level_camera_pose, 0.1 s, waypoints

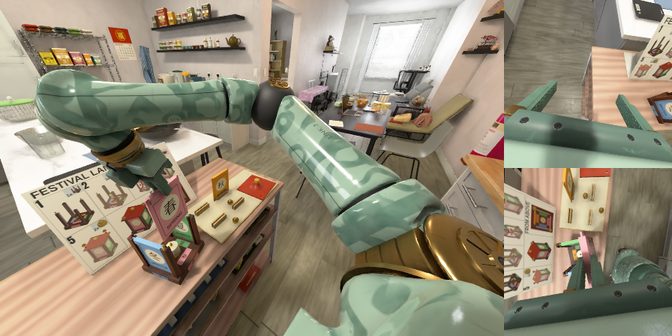R -207 252 301, 10 94 33, 96 0 -29, 11. L -539 278 -75, -47 74 48, 71 -1 71, 110. Base. Head -45 33. Camera 571, 0 54 84, 100 0 0
R448563325510594533596500471011 L365570231453574548571499571110 B500500500 E500500

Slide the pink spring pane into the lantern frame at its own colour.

R448568325510594533595500470008 L365570231453574548570498571110 B500499499
